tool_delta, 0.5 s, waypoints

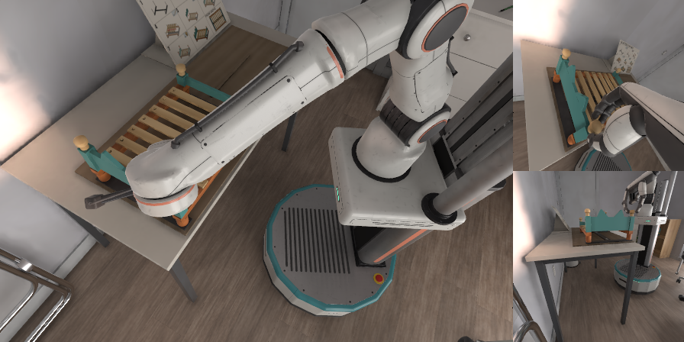R -151 630 338, 1 100 -1, -22 1 98, 35, tips 21 38 177, 34 94 178, 9 95 179, -14 58 85, -31 57 75. Base. Camera 1617, 7 84 54, 100 -8 0

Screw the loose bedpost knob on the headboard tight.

R499500499499501389488t500506500i500494500m500494500r500499509l501499509 B500500500
